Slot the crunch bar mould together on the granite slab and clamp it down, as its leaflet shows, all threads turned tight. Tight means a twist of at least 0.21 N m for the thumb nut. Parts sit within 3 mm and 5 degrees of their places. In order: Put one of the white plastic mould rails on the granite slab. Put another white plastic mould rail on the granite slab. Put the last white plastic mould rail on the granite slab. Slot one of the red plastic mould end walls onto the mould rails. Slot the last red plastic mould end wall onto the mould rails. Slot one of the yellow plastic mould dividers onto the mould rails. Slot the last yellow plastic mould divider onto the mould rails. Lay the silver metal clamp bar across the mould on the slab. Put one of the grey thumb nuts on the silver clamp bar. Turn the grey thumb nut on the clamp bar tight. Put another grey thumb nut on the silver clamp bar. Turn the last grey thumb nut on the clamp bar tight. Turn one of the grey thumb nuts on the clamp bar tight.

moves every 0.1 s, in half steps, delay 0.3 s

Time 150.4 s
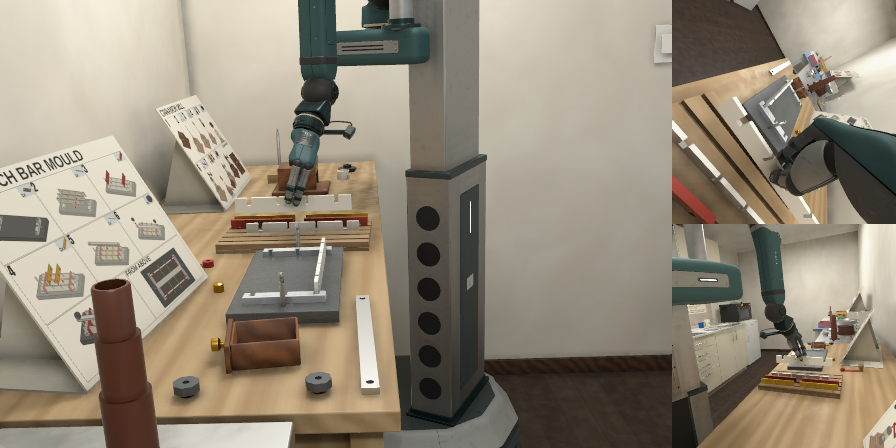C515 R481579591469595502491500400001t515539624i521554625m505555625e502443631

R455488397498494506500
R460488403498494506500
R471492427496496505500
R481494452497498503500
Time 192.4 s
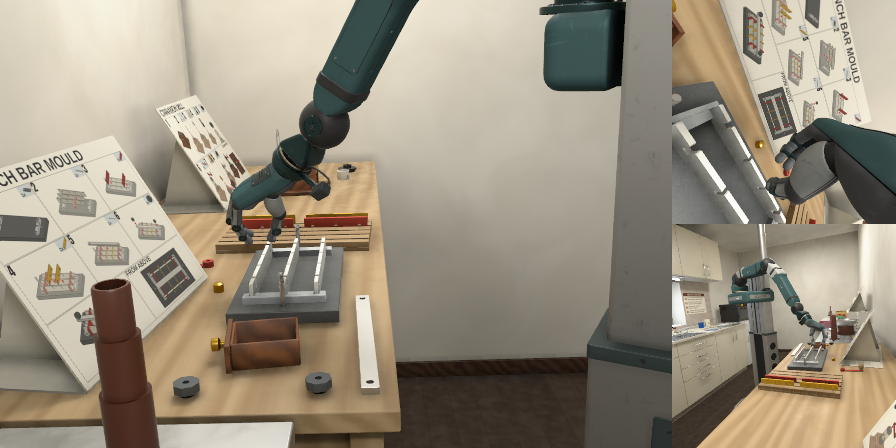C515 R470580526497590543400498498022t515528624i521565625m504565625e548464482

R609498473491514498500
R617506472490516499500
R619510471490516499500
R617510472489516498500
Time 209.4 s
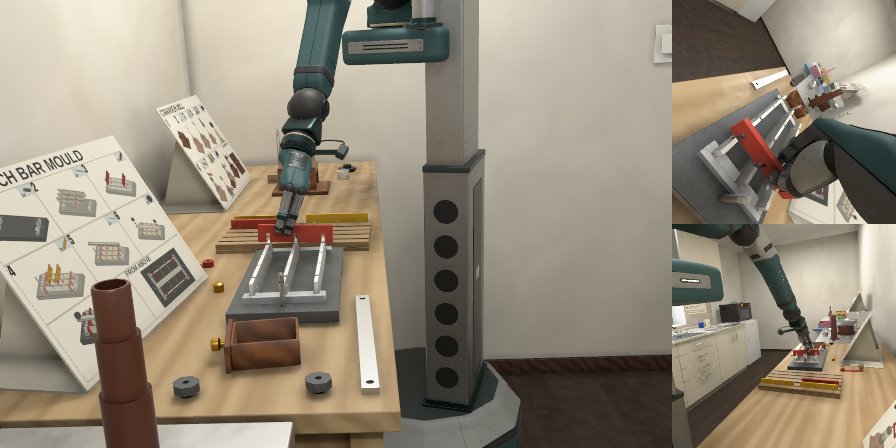C515 R479585551469595498500498400003t515537624i520555625m505555624e512466633

R504502498
R504502501
R502506501
R499508502
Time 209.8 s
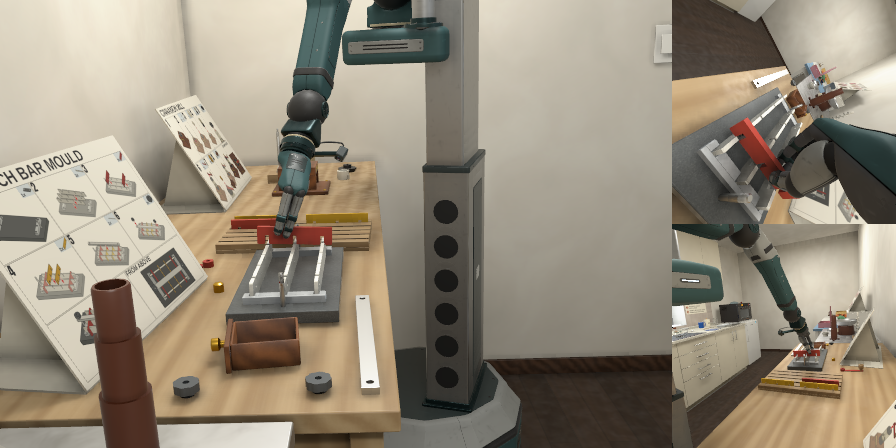C515 R478586551469595498500498400003t515537624i520555625m505555624e512467632

R499510502
R499510502
R500508500
R500504497
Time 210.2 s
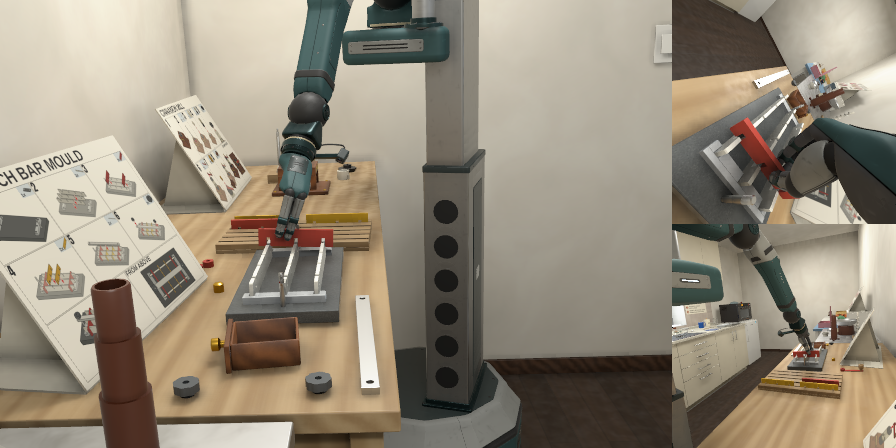C515 R479587551469595498500498400003t515537624i520555625m505555624e512468632

R501502498
R504502501
R503502503
R499502504
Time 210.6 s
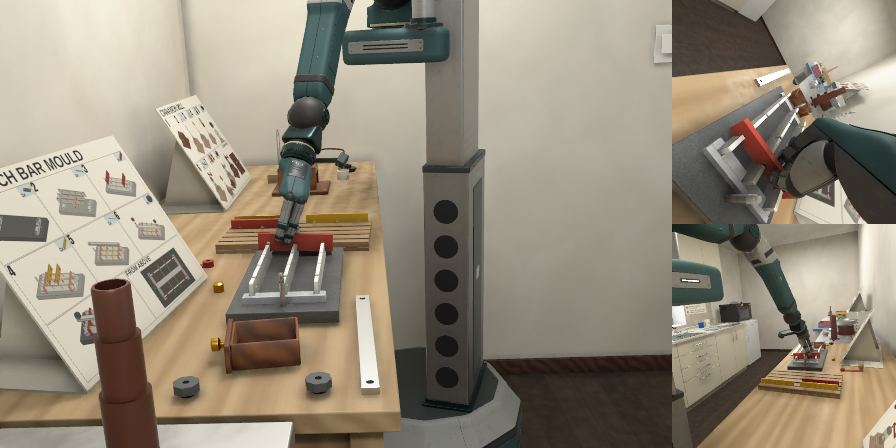C515 R479589551469595498500498400003t515537624i520555625m505555624e512470632

hold
R497502500
R498502499
R500502497
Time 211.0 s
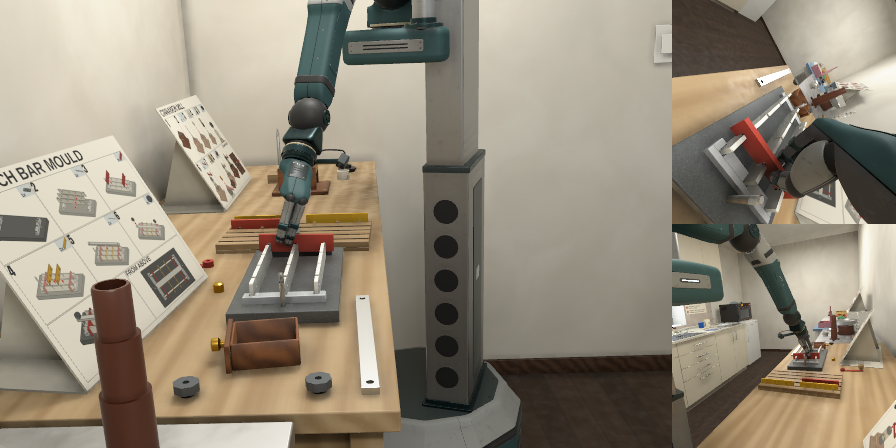C515 R479590551469595498500498400003t515537624i520555625m505555624e512471632

R503502497
R504502501
hold
R499502504
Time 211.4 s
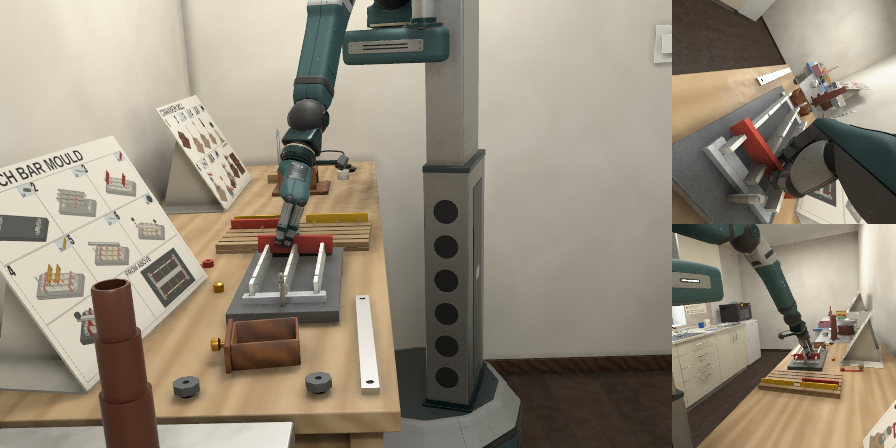C515 R478590551469595498500498400003t515537624i520555625m505555624e512472632

R499504504
R500506500
R501508498
R500506500
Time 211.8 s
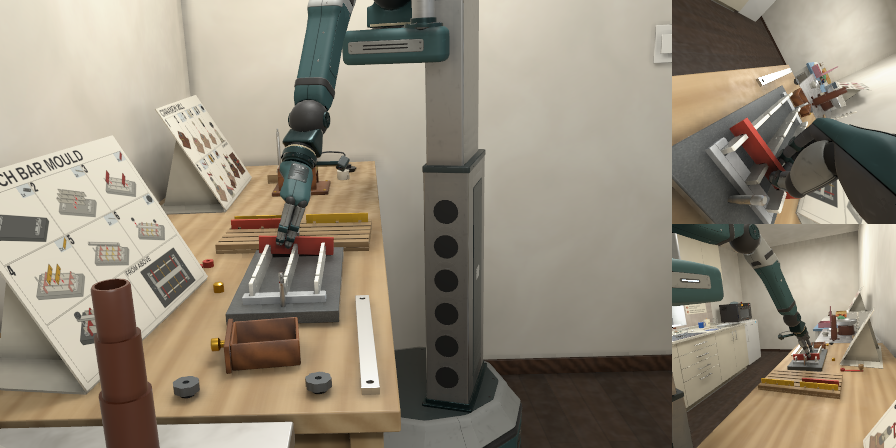C515 R479591551469595498500498400003t515537624i520555625m505555624e512472632

R500506500
R500508500
R502508501
R502510501
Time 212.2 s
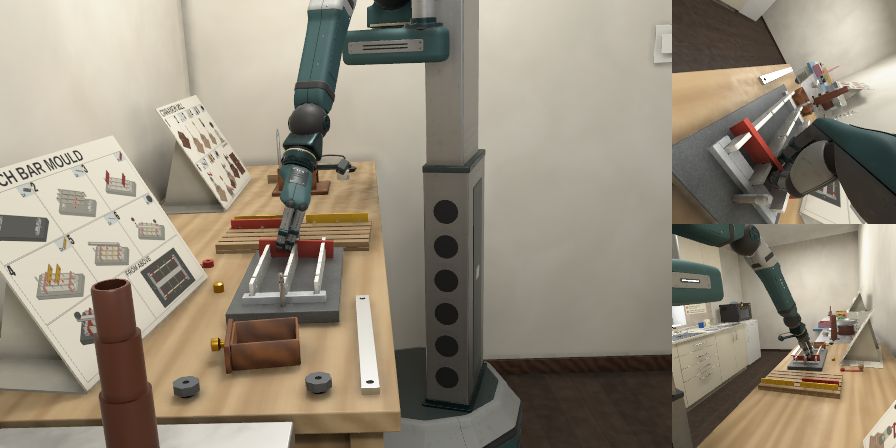C515 R479593551469595498500498400003t515537624i520555625m505555624e512473632

Rt501514495i500490496
R502506501t501516495i500489496m500494498
Rt501518493i500488495m500494497
Rt502519493i499487495
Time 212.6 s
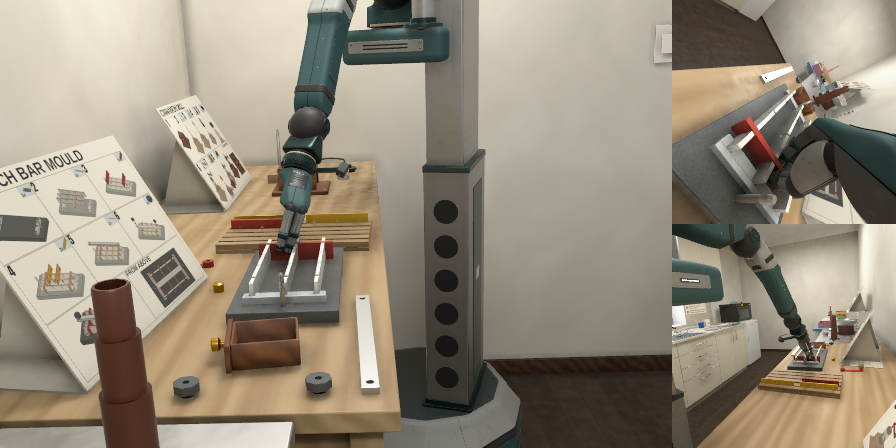C515 R479594551469595498499498400003t515537624i520555625m505555624e512475632

hold
Rm500494497
hold
hold
R500500500500500500500
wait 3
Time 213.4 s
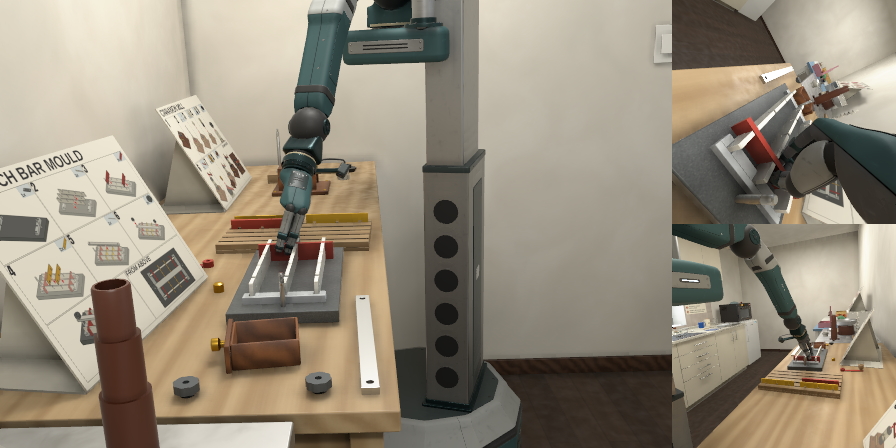C515 R479594551469595498499498400002t514537624i520555625m504555624e512475632

R500500500
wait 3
Rt501513495i500491496m500496498
R502502501t500504499i500497499m500499500
R502506501t500499500i500501500m500501500
Rt500497500i500503500m500503500
R502504501503498500500t500495500i500507500m500506500
Rt501491500i500511500m500509500
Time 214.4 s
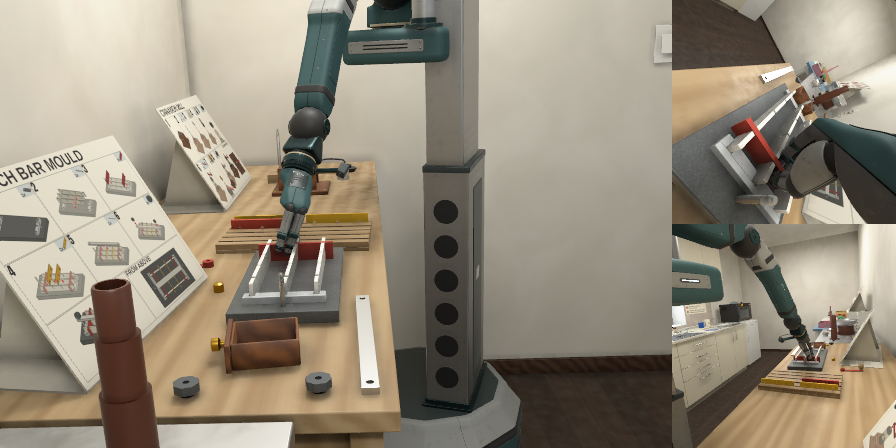C515 R479594551469595498499498400004t514536624i520555625m504555625e512475632

R500504500500500500500t501494500i501512500
Ri502512500
Rt501496501
R502502501t501495502i502507501
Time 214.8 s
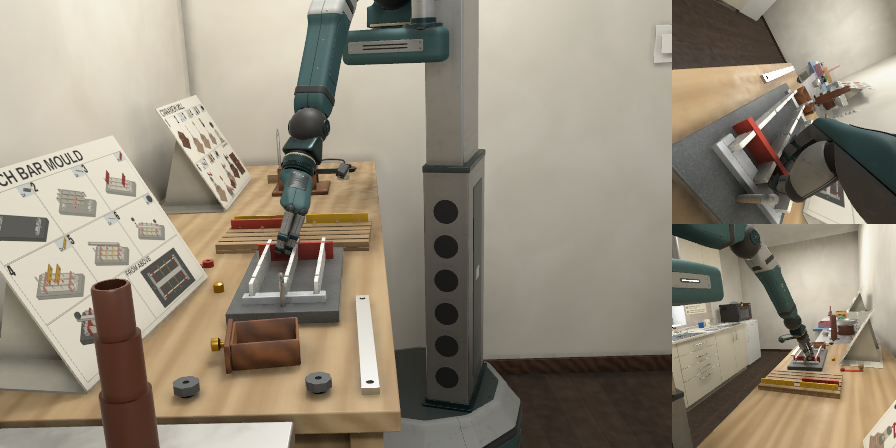C515 R479594551469595499500499400013t514532624i520559625m504561625e512475632

Rt501494502
Ri502504502
R503502503t501493501i502503501
R503500503i501502501
R503496503t500492501i501501500
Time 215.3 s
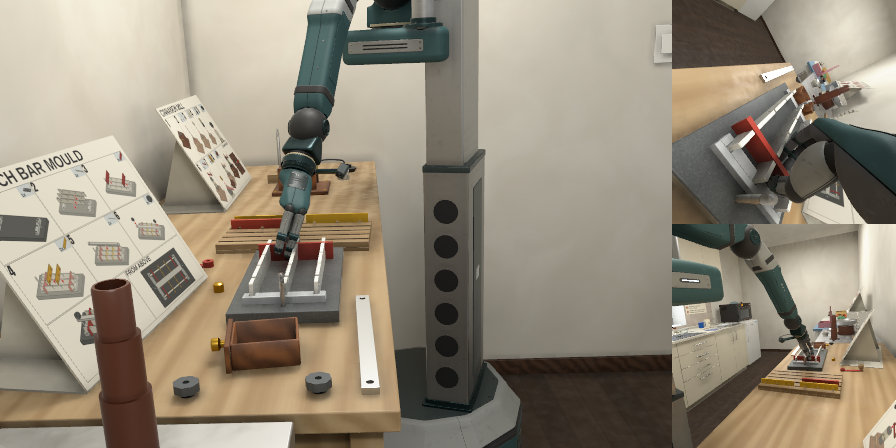C515 R478594551470595498499498400021t515531624i521569625m504565625e512475632

R504484501t500492502i501500501
R503468500t500497500i501499500
R503446500t500503500i500498500
R500428503i499497499
R496422510t500504500i499497500
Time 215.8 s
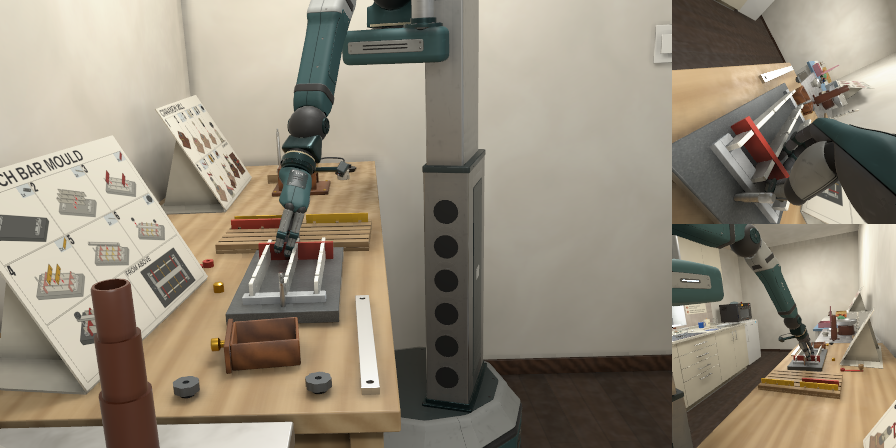C515 R478593551470595498499498400028t515524625i522569626m504565625e512474632

R492428525502502501500i499498500
R482450556502504501500
R476476585502506504500
R468496603502506504500
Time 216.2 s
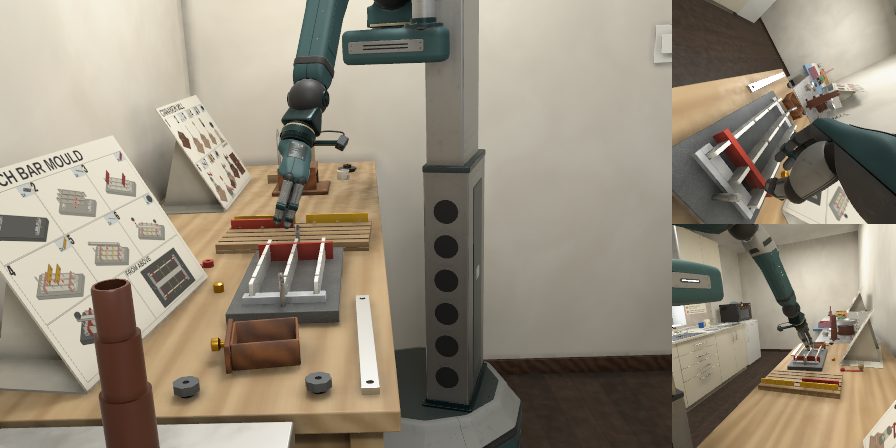C515 R479579552469595498499498400024t516527625i522567626m504565625e512460633

R466504611503508505500
R466508614503508505500
R465508616503510505500
R465506616502512504500
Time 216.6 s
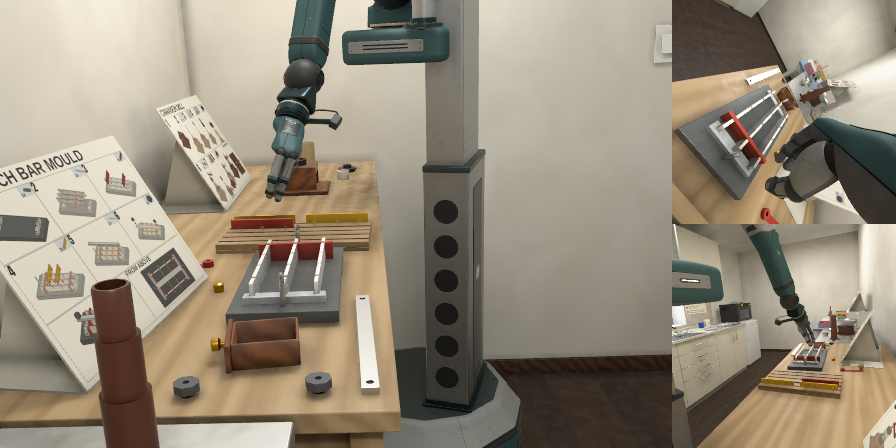C515 R474572568467594500496498400022t516528625i521566626m504565625e509446639

R466506614503512505500
R468508613505512504500
R470506604505512504500
R477504578502510504500
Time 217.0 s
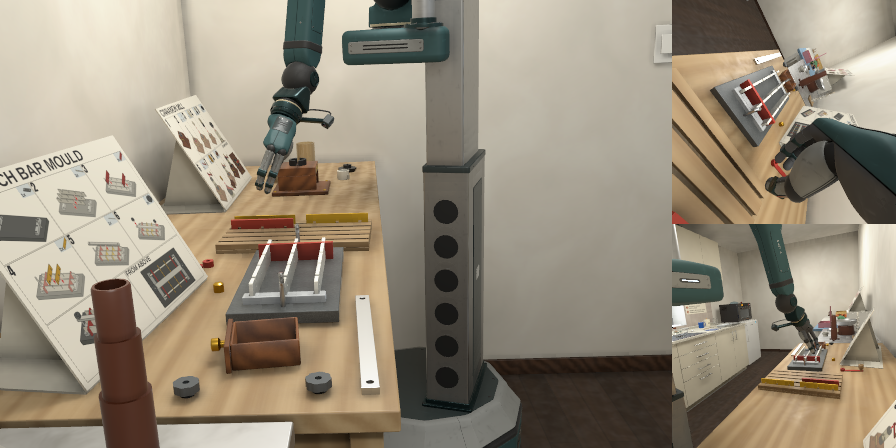C515 R467573593463593503488499401022t516528625i521566626m504565625e502440645

R484504552500506503500
R490502526502504501500
hold
hold
